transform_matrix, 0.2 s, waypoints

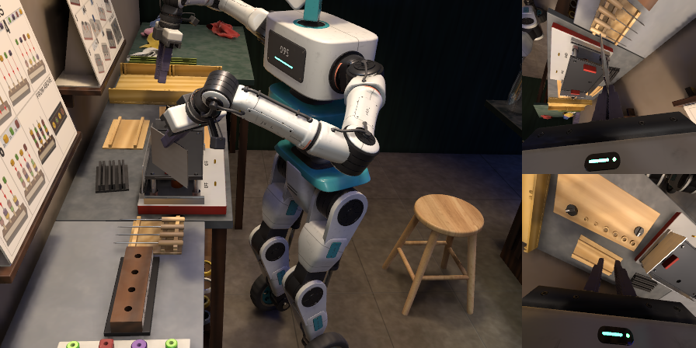R 398 -349 212, 21 0 -98, -1 100 0, 26. L 548 176 260, 18 -68 -71, 97 25 0, 2. Base. Camera 881 1190 806, -43 -75 -51, -88 46 7
right matrix: -0.978 -0.009 0.210 0.398 -0.009 1.000 -0.001 -0.349 -0.210 -0.003 -0.978 0.212; gripper: 0.026
left matrix: -0.178 0.967 0.180 0.548 0.687 0.253 -0.681 0.176 -0.705 0.002 -0.710 0.260; gripper: 0.002
base: 0.000 0.000 0.000

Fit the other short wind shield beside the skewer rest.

left matrix: -0.286 0.919 0.270 0.545 0.662 0.393 -0.638 0.163 -0.692 -0.003 -0.721 0.248; gripper: 0.000
